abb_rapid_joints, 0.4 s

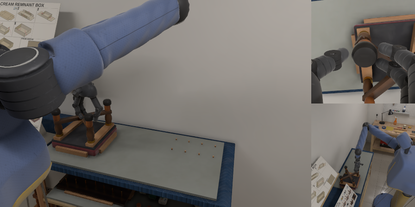R joints 106 24 -113 122 -69 3 105, 605 -30 229, 1 0 -100, 15 99 0, 50, tips 0 -37 177, 15 36 178, -15 35 178. Torso joints 850. Base. Camera -352 -666 801, 87 27 -41, 30 -95 1
MoveAbsJ [106.3,23.5,-112.5,121.9,-69.1,3.5,105.0], vmax, fine, tool0;
g_MoveTo 50.3;
Set_thumb [0.0,-37.1,176.6];
Set_index [15.2,35.9,178.0];
Set_middle [-15.2,35.4,177.8];
Set_torso [849.8];
Set_base [0.0,0.0,0.0];

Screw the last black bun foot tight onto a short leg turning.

MoveAbsJ [108.1,22.9,-114.7,122.0,-66.8,4.0,61.0], vmax, fine, tool0;
g_MoveTo 50.9;
Set_thumb [0.0,-37.4,176.5];
Set_index [15.2,36.4,177.9];
Set_middle [-15.2,35.8,177.7];
Set_base [-0.1,0.1,0.0];
